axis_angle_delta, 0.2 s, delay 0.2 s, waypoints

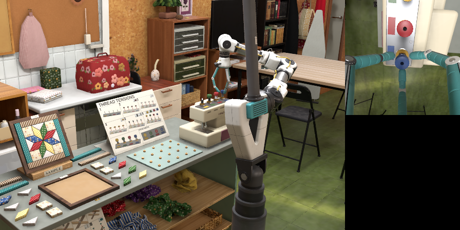R 498 -415 1041, 0 0 -100, 90 -44 0, 33, tips 0 -23 199, 20 11 199, -20 11 199. Base. Camera -963 1561 1717, 65 -69 -32, -72 -69 1

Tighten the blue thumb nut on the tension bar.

position: 0.0 0.0 0.0; rotation: 0.00 0.00 1.00 60.3; gripper: 3.3; thumb: 0.0 0.0 0.0; index: 0.0 0.0 0.0; middle: 0.0 0.0 0.0
base: 0.0 0.0 0.0
